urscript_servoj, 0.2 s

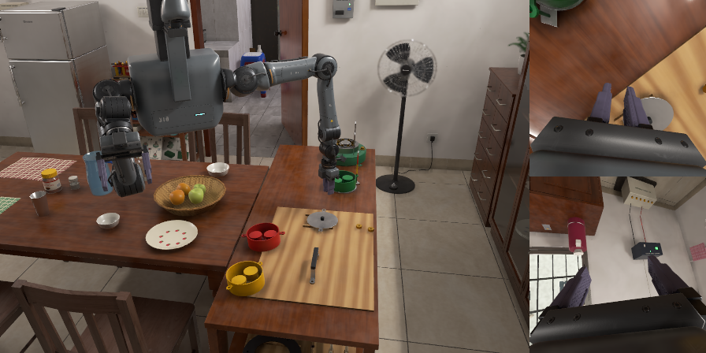R joints 49 -3 2 103 -16 -101 13, 674 -225 621, 78 0 -62, 0 100 0, 94. L joints 24 99 -111 98 -4 -1 6, 39 621 94, 0 2 -100, 99 15 1, 24. Torso joints 564. Base. Camera 1742 -196 1144, -85 26 -46, 31 95 -3
servoj([0.8565, -0.0552, 0.0421, 1.7997, -0.2867, -1.7616, 0.2352]) # right
rq_move(0) # right
servoj([0.4253, 1.7250, -1.9321, 1.7132, -0.0649, -0.0223, 0.0991]) # left
rq_move(191) # left
set_torso([0.564])
set_base([0.000, 0.000, 0.0000])

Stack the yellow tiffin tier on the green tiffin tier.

servoj([0.8573, -0.0557, 0.0431, 1.7990, -0.2866, -1.7617, 0.2343]) # right
servoj([0.4476, 1.7225, -1.8745, 1.8462, -0.1373, -0.1595, 0.1611]) # left
set_base([0.000, 0.000, 0.0001])
